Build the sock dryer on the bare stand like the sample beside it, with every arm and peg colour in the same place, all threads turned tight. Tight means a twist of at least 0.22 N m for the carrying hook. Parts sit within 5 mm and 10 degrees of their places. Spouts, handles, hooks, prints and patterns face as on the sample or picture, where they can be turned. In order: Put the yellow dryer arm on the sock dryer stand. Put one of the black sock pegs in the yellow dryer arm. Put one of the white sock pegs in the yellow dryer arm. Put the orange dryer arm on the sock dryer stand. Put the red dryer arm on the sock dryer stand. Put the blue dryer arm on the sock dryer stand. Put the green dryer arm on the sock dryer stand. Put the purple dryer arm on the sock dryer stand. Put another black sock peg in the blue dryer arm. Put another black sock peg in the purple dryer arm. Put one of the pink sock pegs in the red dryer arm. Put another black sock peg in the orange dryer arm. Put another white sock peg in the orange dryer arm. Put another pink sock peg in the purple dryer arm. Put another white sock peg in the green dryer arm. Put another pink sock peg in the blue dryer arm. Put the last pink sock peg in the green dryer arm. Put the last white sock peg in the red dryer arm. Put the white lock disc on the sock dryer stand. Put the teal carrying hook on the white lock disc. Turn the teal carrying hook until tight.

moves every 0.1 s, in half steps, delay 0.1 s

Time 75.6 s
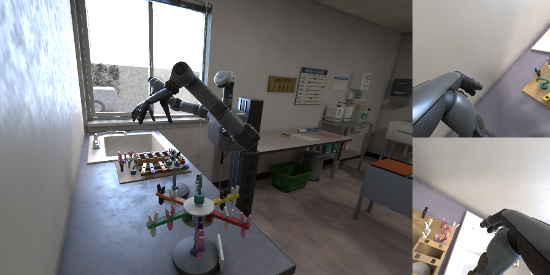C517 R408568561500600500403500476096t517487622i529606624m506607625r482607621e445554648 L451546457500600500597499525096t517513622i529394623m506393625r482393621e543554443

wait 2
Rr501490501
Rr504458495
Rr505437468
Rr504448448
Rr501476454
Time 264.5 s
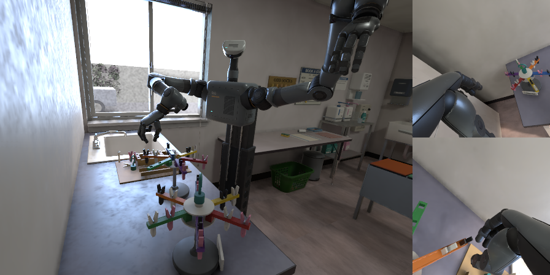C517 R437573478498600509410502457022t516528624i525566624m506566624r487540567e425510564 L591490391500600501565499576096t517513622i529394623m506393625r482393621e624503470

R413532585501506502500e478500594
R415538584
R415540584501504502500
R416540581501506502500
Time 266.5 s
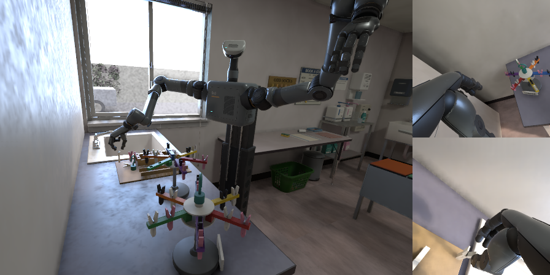C517 R376608537497599512405500468022t517528624i525566624m506566624r487540567e423515616 L591490391500600501565499576096t517513622i529394623m506393625r482393621e624503470

R500532500e495508491
R499532498498500501500e495512487
R500530500e496514493
R502522499
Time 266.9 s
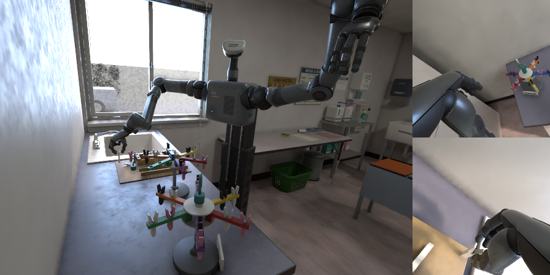C517 R376615537496599511405500468022t517528624i525566624m506566624r487540567e422517614 L591490391500600501565499576096t517513622i529394623m506393625r482393621e624503470

hold
R501502502
hold
hold
Rt500503500i500498500m500498500
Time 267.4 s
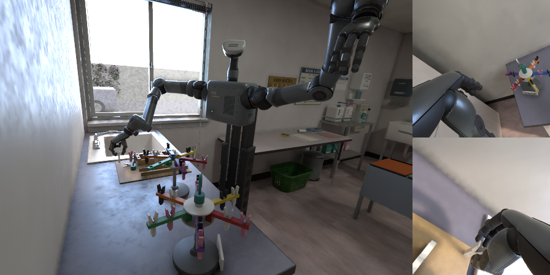C517 R376617538496599511405500468022t517528624i525566624m506566624r487540567e422519613 L591490391500600501565499576096t517513622i529394623m506393625r482393621e624503470

Rt500506500i500496500m500496500
Rm500496500
Rt500505500i500496500m500496500
Rt500505500i500496500m500496500
Rt500505500i500496500m500496500
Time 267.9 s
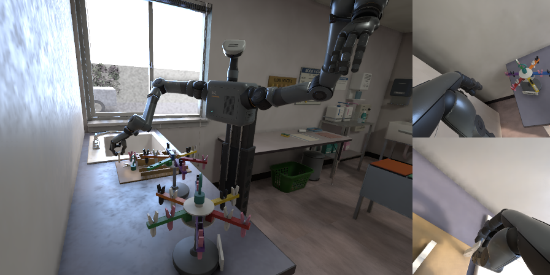C517 R376617538496599511405500468012t517533624i525562624m506562624r487540567e422519613 L591490391500600501565499576096t517513622i529394623m506393625r482393621e624503470

Rt500505500i500496500m500496500
Rt500500499m500500501
Rt501505498i500499499m500499499
Rt501510497i500497499m500497498r500500497
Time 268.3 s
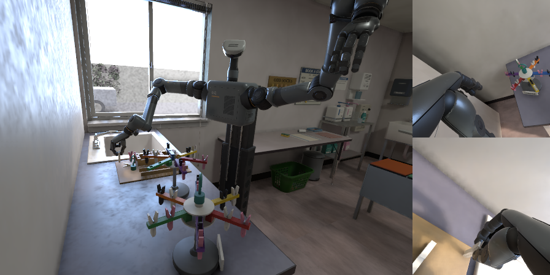C517 R376617538496599511405500468007t516536624i525559625m506559625r487540567e422519613 L591490391500600501565499576096t517513622i529394623m506393625r482393621e624503470

Rt502513496i500496498m500495497
R500498500i500495498r500500497
R500492500i499494498m500494498r500500497
R500472500r500500497
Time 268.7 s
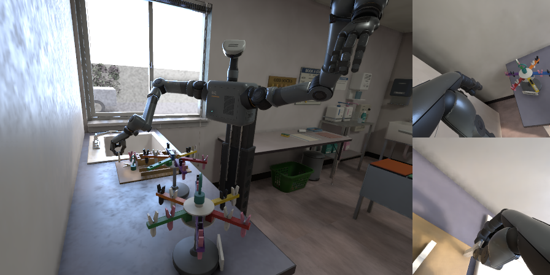C517 R376617538496599511405500468004t517538623i525559624m506559624r487540564e422519613 L591490391500600501565499576096t517513622i529394623m506393625r482393621e624503470

R502448499500498500500r500500497
R504424495500490500500m500495498r500500497
R512410485500478500500
R535420455500462500500r500501497
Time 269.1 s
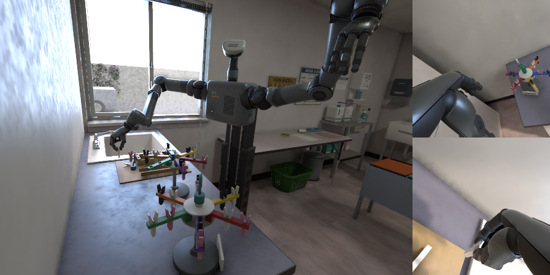C517 R377606537496599511406500465004t517538623i525559624m506559624r487540560e423514617 L591490391500600501565499576096t517513622i529394623m506393625r482393621e624503470

R558434423502448499500
R568442405502440499500e494484476
R571448401502440499500t501510496r500501499e492480466
R570450404501440497500e490488463
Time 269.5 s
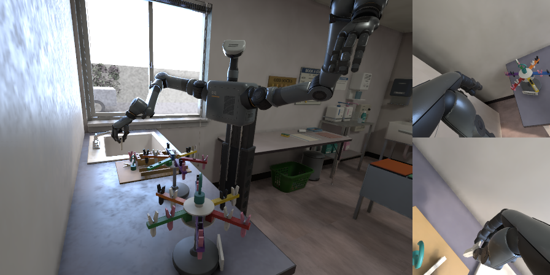C517 R388591522493599509425501434004t517538623i525559624m506559624r487541557e424509617 L591490392500600501565499576096t517513622i529394623m506393625r482393621e624503470

R571448405501440497500e490486458
R573448405499438498500
R572450403499438498500
R572456403501440497500
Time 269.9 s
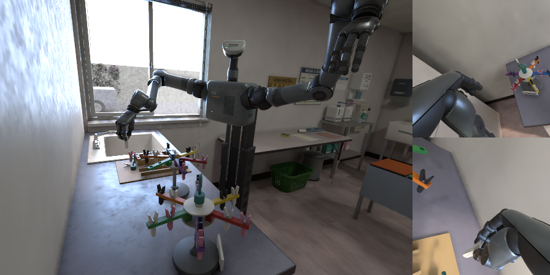C517 R403580501491599506463502407004t517538623i525559624m506559624r487542557e422505607 L591490392500600501565499576096t517513622i529394623m506393625r482393621e624503470

R572460403501440497500
R574468399501440497500
R576476398499440498500e506500398
R576486398498440496500
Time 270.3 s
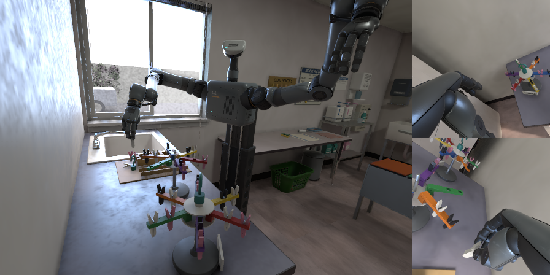C517 R419571478491600502509503400004t517538623i525559624m506559624r487542557e421504588 L591490391500600501565499576096t517513622i529394623m506393625r482393621e624503470

R573494397500440496500
R573502400501442497500
R572504403499444498500
R564506414499450498500
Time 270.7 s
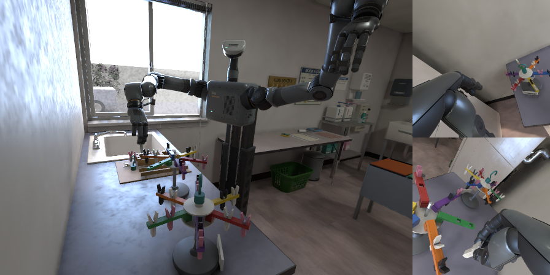C517 R436569455494600499552502414004t517538623i525559624m506559624r487542557e426510563 L591490391500600501565499576096t517513622i529394623m506393625r482393621e624503470

R551508429499458498500e573526400
R536514452497470499500
R520518474497482499500
R504516491
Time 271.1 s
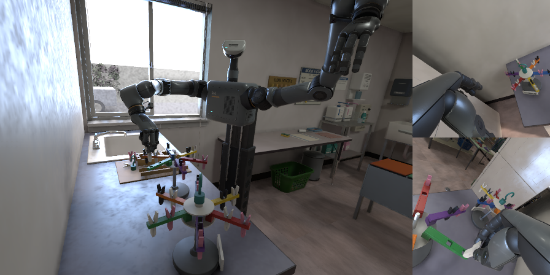C517 R448571439497600497576501435004t517538623i525559624m506559624r487542557e441517541 L591491391500600501565499576096t517513622i529394623m506393625r482393621e624503470

hold
R496498500498500501500
hold
hold
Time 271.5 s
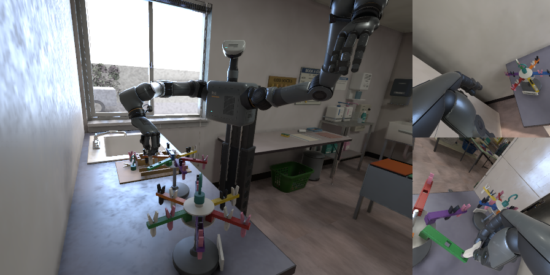C517 R449573438497600496579500438004t517538623i525559624m506559624r487542557e443518539 L591490392500600501565499576096t517513622i529394623m506393625r482393621e624503470

R502500499
hold
R501502502500498500500t500510497m500494497r500501500
R501506502498492501500
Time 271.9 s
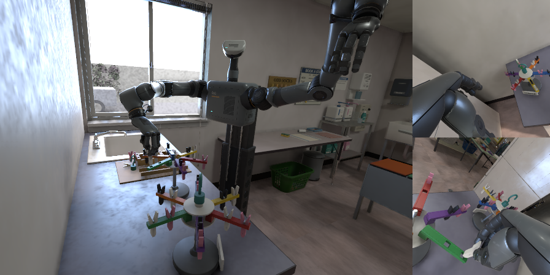C517 R449573438497600496579500438004t517538623i525559624m506559624r487542557e443518539 L591490391500600501565499576096t517513622i529394623m506393625r482393621e624503470

R503508501498490501500
R502510499
R502510499
R501508502
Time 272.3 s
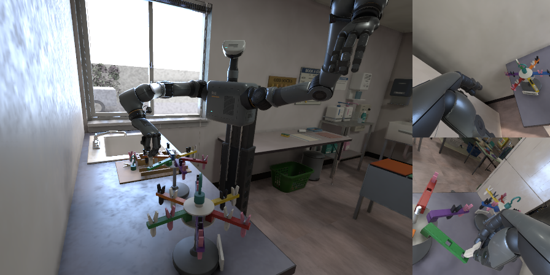C517 R449575438497600495582500442004t516537623i525558624m506558624r486543557e444520537 L591490391500600501565499576096t517513622i529394623m506393625r482393621e624503470

R499508503
hold
R498508501500500500500
hold
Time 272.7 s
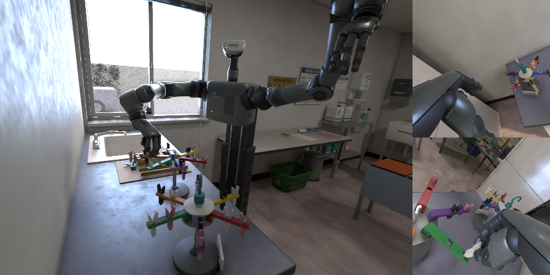C517 R449575438496600495582500442004t516537623i525558624m506558624r486543557e444520538 L591490392500600501565499576096t517513622i529394623m506393625r482393621e624503470

hold
R501498502
R501490502
R500490500
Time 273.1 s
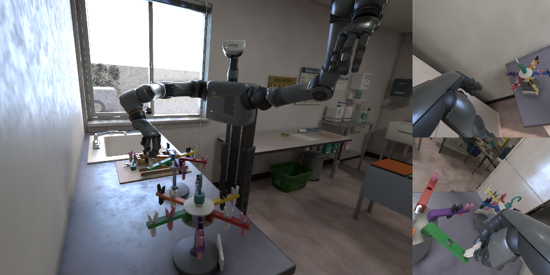C517 R449575438496600495582500442004t516537623i525558624m506558624r486543557e444520538 L591490391500600501565499576096t517513622i529394623m506393625r482393621e624503470

Rt502511497m500495498
hold
hold
R500500500506500504500
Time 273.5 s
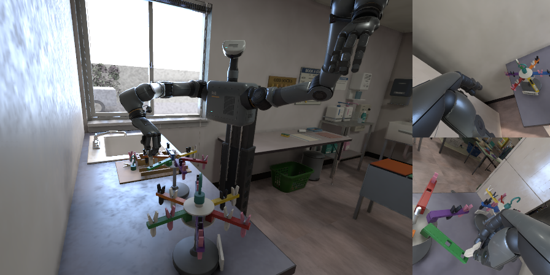C517 R449574438496600495582500442004t516537623i525558624m506558624r486543557e444519538 L591490391500600501565499576096t517513622i529394623m506393625r482393621e624503470

R499502498510500506500
R501506497
R502508499503500501500
R501510502
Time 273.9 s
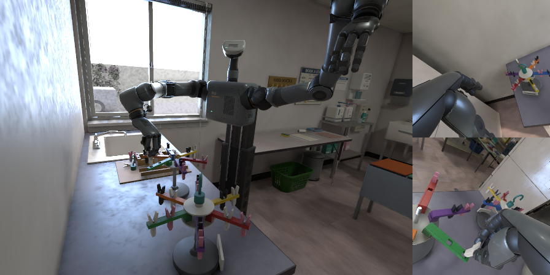C517 R449574438494600499582505442004t516537624i525558624m506558624r486543557e447519535 L591490391500600501565499576096t517513622i529394623m506393625r482393621e624503470

R499508503
R499506503
hold
hold
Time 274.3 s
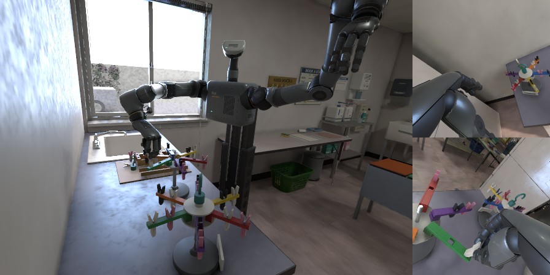C517 R449576438494600500582505442004t516537624i525558624m506558624r486543557e447520535 L591490391500600501565499576096t517513622i529394623m506393625r482393621e624503470

hold
R500506500499500503500
R500516500500500504500
R501524502
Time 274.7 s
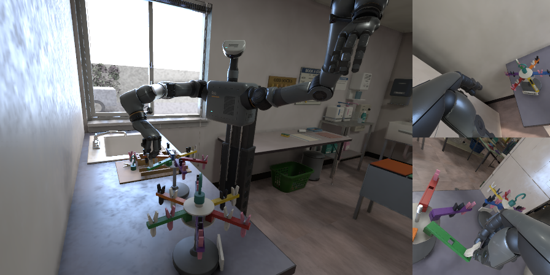C517 R449577438493600500581506442004t516537624i525558624m506558624r486543557e447520535 L591490391500600501565499576096t517513622i529394623m506393625r482393621e624503470

R501528502
R501528502
R501522502e502504499
R500514500
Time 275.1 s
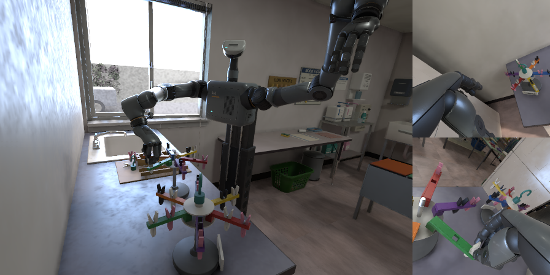C517 R449583438492600500581507442004t516537624i525558624m506558624r486543557e447523535 L591490391500600501565499576096t517513622i529394623m506393625r482393621e624503470

R500508500
hold
hold
R500500500t501508498i500496499m500497499
R500502500t500503499i500499499m500499499
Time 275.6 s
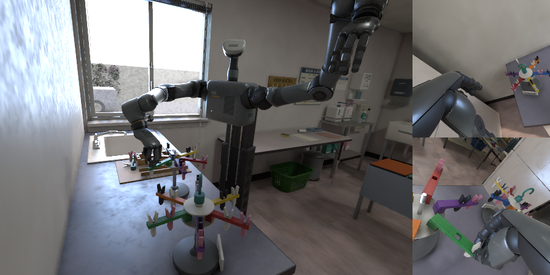C517 R450585438492600500581507442004t516537624i525558624m506558624r486543557e448523535 L591490391500600501565499576096t517513622i529394623m506393625r482393621e624503470

R501500502t500499500i500501500m500501500
R501494502t500499500i500501500m500501500
R500472500t500498500i500502500m500502500
R496452505500498500500t500498500i500503500m500502500
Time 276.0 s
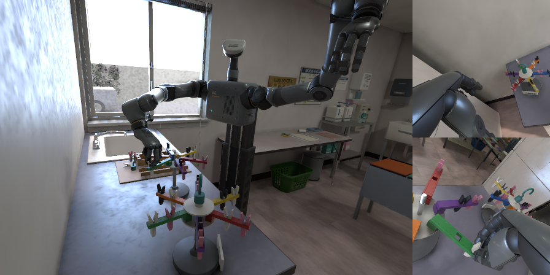C517 R450584438492600500581507442008t516535624i525560624m506560624r486543557e448523535 L591490391500600501565499576096t517513622i529394623m506393625r482393621e624503470

R483454533500492500500t500493500i501506500m500506500r500499502
R468470566502486499500t500493500r500499505e438484554
R451482593502480499500r500497506e429488572
R442492611501476497500r500498506e431492585
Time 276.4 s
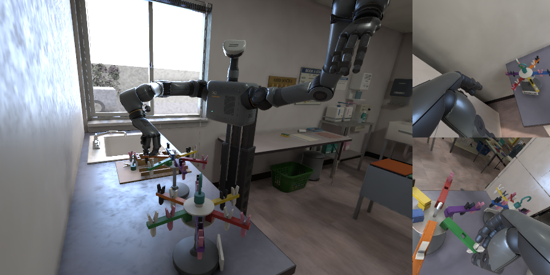C517 R445575447492600500586507449019t516529624i525565624m506565624r487542560e440519542 L591491391500600501565499576096t517513622i529394623m506393625r482393621e624503470

R438498617503474496500t501499500r500499505e440498589
R440506616503474496500e452504585
R443514612503474496500r500500502e462502580
R444522614504474498500e471504580
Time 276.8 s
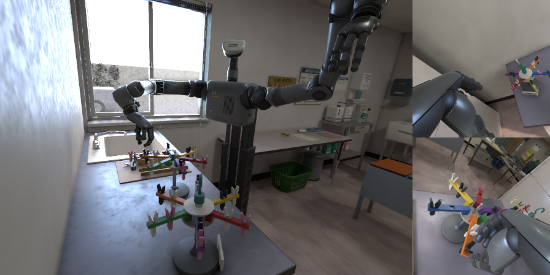C517 R432576473493600499594506466021t517528624i525566624m506566624r487540566e426518561 L591490392500600501565499576096t517513622i529394623m506393625r482393621e624503470

R443528612504474498500r500500501e477508574
R441536613503474496500e482510570
R442544611503474496500e489510562
R445548607503474496500e492514556
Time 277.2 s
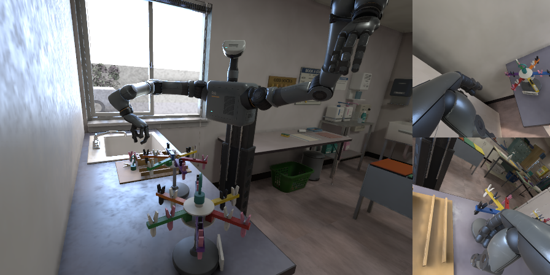C517 R419582497495600499599505485021t517528624i525566624m506566624r487540567e421519578 L591490391500600501565499576096t517513622i529394623m506393625r482393621e624503470

R446550606503474496500e495512552
R446552606504474498500e497510547
R447550603504474498500e499510538
R451546597503476496500
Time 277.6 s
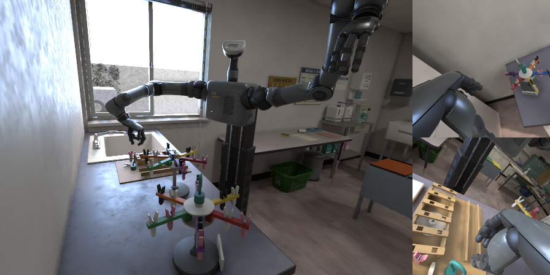C517 R408593520498600499600502505021t517528624i525566624m506566624r487540567e419521591 L591490391500600501565499576096t517513622i529394623m506393625r482393621e624503470

R459546582501480497500
R468548561502482499500
R482546534502488499500
R495542512502492499500
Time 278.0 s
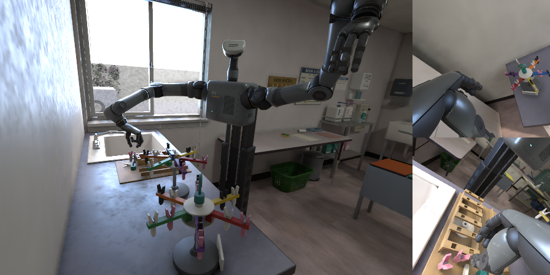C517 R399603537500600500598500520021t517528624i525566624m506566624r487540567e419525597 L591490392500600501565499576096t517513622i529394623m506393625r482393621e624503470

R498526501
hold
hold
R501498502
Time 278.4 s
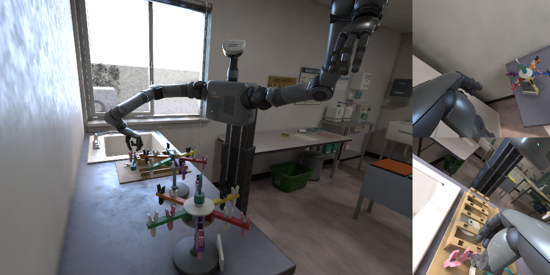C517 R399608537500600501598500522021t517528624i525566624m506566624r487540567e420528595 L591490391500600501565499576096t517513622i529394623m506393625r482393621e624503470

R501500502
R498510501
R498522501501500502500
R498530501
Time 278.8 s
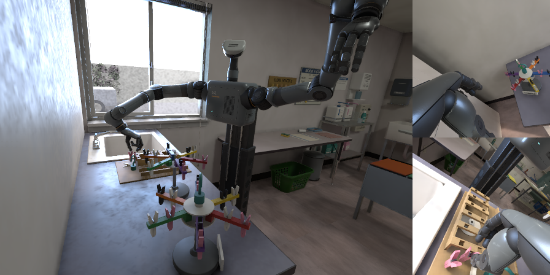C517 R399609538500600501598500522021t517528624i525566624m506566624r487540567e420528595 L591490391500600501565499576096t517513622i529394623m506393625r482393621e624503470

R501530502
R501526502
R500520500e500504491
R500512500
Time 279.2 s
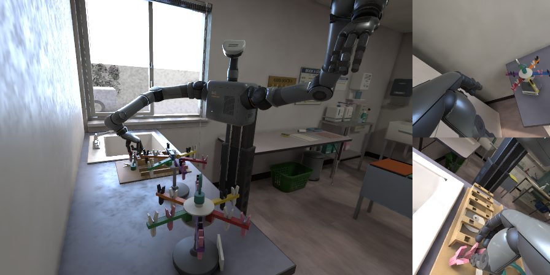C517 R399616538499600501598500522021t517528624i525566624m506566624r487540567e420531593 L591490391500600501565499576096t517513622i529394623m506393625r482393621e624503470

hold
hold
Rt500503500i500498500m500498500
Rt500506500i500496500m500496500
hold
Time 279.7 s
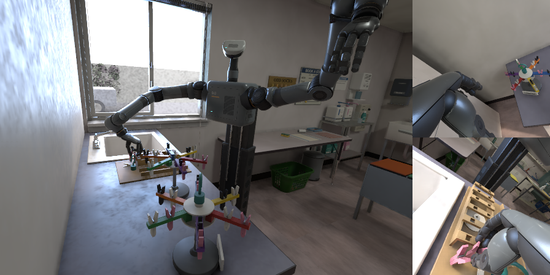C517 R399616538499600501598500522019t517529624i525565624m506565624r487540567e420531593 L591490391500600501565499576096t517513622i529394623m506393625r482393621e624503470

Rt500505500i500496500m500496500
Rt500505500i500496500m500496500
Rt500505500i500496500m500496500
Rt500505500i500496500m500496500
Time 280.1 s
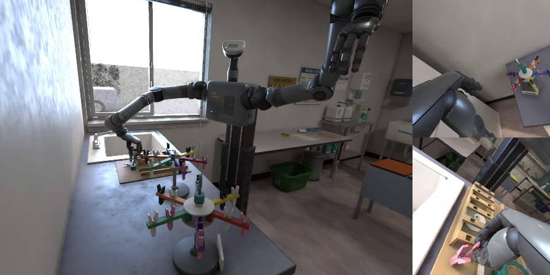C517 R399616538499600501598500522008t517536624i525560624m506560624r487540567e420531593 L591490391500600501565499576096t517513622i529394623m506393625r482393621e624503470

Rt500500499i500501500m500495500
Rt500504498i500499499m500499499
Rt501509497i500497499m500498499r500500498
Rt501512496i500495498m500498498r500500497
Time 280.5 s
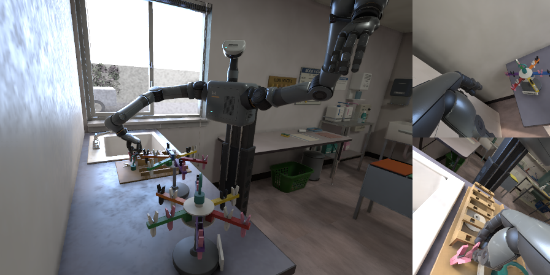C517 R399616538499600501598500522006t517536623i525560624m506558624r487540567e420531593 L591490391500600501565499576096t517513622i529394623m506393625r482393621e624503470

Rt501509498i500496499
Ri500495499r500500497
Rt501507498r500500497
Rr500500497
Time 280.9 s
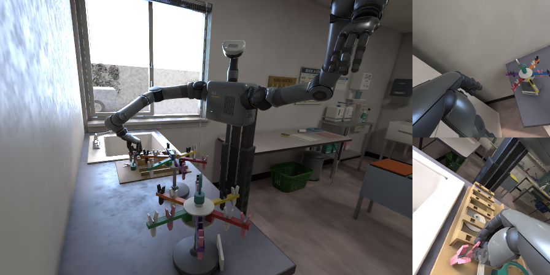C517 R399616538499600501598500522004t517538624i525560625m506558624r487540563e420531593 L591490391500600501565499576096t517513622i529394623m506393625r482393621e624503470

hold
Rr500500497
R500496500
R501474502
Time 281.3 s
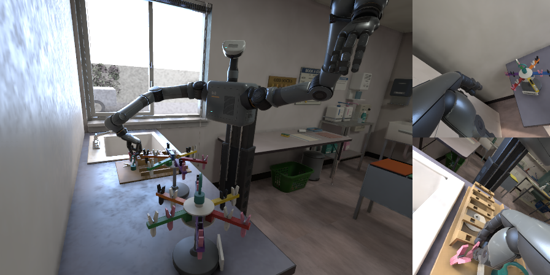C517 R399616538499600501598500522004t517538623i525559625m506558624r487540560e420531593 L591490391500600501565499576096t517513622i529394623m506393625r482393621e624503470

R501448502r500501498
R502428499
R510416493500498500500
R536418470498496501500t501508497r500501499e498460510
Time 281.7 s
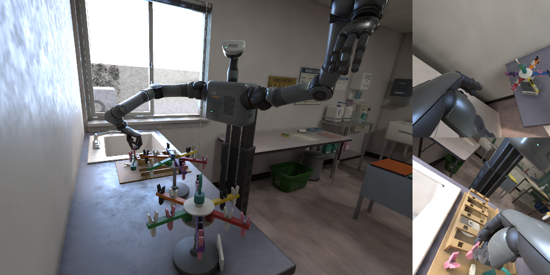C517 R399604537499600501598501522004t517538623i525559625m506558624r487541557e420527596 L591490391500600501565499576096t517513622i529394623m506393625r482393621e624503470

R565430447500492500500t501509497e498468492
R581440434500492500500i500495498r500502499e498480479
R587446429499492498500t501510497i500494498m500496498e500486469
R587446429499492498500e501488462
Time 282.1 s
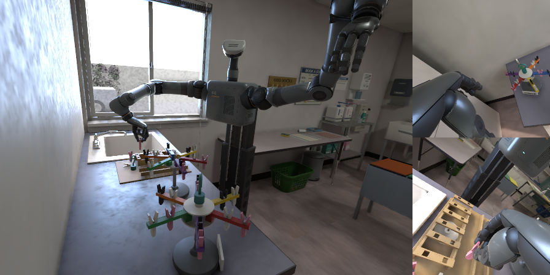C517 R414589526498600500596502527004t517538623i525559625m506558624r486543556e419520595 L591490391500600501565499576096t517513622i529394623m506393625r482393621e624503470

R583446430499492498500t502511497e501490454
R583446430497492499500e504490451
R585448430497492499500e507490443
R588448430497492499500e509486435
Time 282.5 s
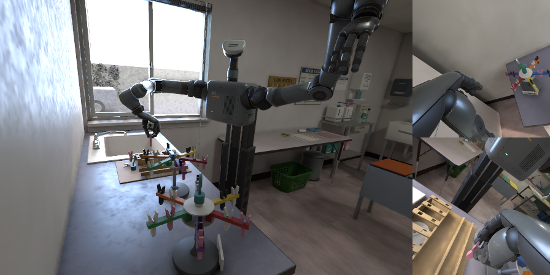C517 R433577510499600499594502534004t517538624i525559625m506558624r486543556e420517585 L591490392500600501565499576096t517513622i529394623m506393625r482393621e624503470

R586448431497492499500
R583448433500492500500
R577458436500492500500
R567486446497492499500
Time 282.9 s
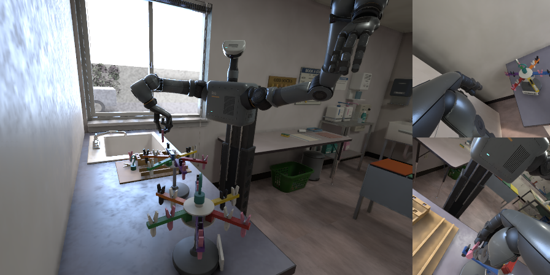C517 R451566494499600498592502539004t517538624i525559625m506558624r486543556e423515570 L591490391500600501565499576096t517513622i529394623m506393625r482393621e624503470

R549518459497494499500e519506454
R525536478
R508538494498498501500
R503526501
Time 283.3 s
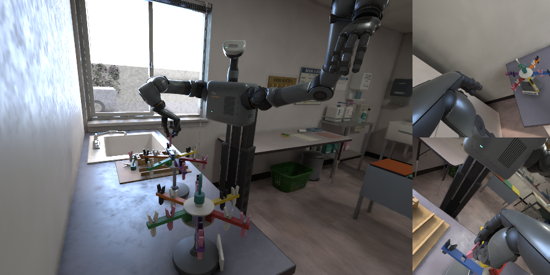C517 R460570487499600497590502543004t517538624i525559625m506558624r486543556e427516560 L591490391500600501565499576096t517513622i529394623m506393625r482393621e624503470

hold
hold
hold
R499502498501498502500
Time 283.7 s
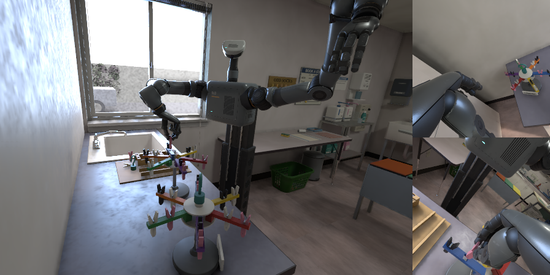C517 R461572487498600497590503543004t517538624i525559625m506558624r486543556e427517559 L591490391500600501565499576096t517513622i529394623m506393625r482393621e624503470

R499506498500496504500
R502510499
R502510499
R500510500
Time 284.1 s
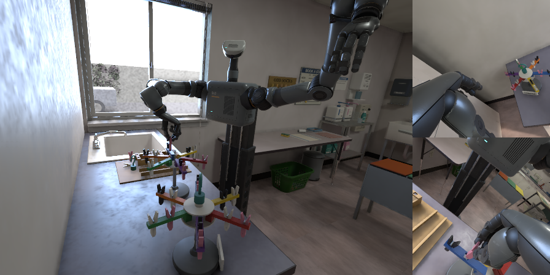C517 R461574486497600497589504545004t517538624i525559625m506558624r486543556e428518559 L591490391500600501565499576096t517513622i529394623m506393625r482393621e624503470

R500508500
hold
hold
hold
R501510502501500502500
